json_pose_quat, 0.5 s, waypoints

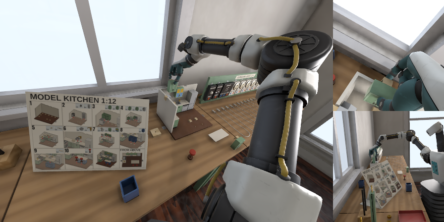R 538 -552 258, 5 21 -98, 97 -25 0, 20, tips 15 23 124, 16 72 125, 7 45 62, -10 43 56, -22 42 51. Base. Head -45 30. Camera 146 -70 503, 51 -61 -61, -70 -71 13
{"arm": {"position": [0.538, -0.552, 0.258], "rotation": [0.067, -0.786, -0.609, -0.085], "gripper": 0.020, "thumb": [0.015, 0.023, 0.124], "index": [0.016, 0.072, 0.125], "middle": [0.007, 0.045, 0.062], "ring": [-0.010, 0.043, 0.056], "little": [-0.022, 0.042, 0.051]}, "base": [0.000, 0.000, 0.000], "head": [-0.787, 0.523]}

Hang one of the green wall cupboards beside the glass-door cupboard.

{"arm": {"position": [0.543, -0.566, 0.234], "rotation": [0.065, -0.798, -0.593, -0.088], "gripper": 0.005, "thumb": [0.016, 0.037, 0.121], "index": [0.017, 0.058, 0.122], "little": [-0.021, 0.042, 0.051]}}
